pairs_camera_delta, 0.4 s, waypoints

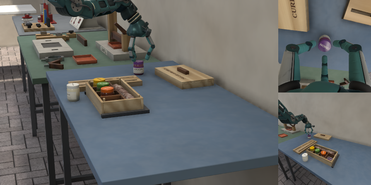R -3 -154 2006, 1 96 28, -100 0 3, 55, tips 0 -36 152, 31 18 152, -31 18 152. Base. Camera 491, -2 -96 -28

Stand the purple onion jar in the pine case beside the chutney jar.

position x=+0 y=+20 z=+7 rotation rx=+0.0 ry=+0.0 rz=-0.1 grip=+1 thumb thumb_x=+0 thumb_y=+0 thumb_z=+0 index index_x=+0 index_y=+0 index_z=+0 middle middle_x=+0 middle_y=+0 middle_z=+0 | base forward=+0 left=+0 turn_left=+0.0
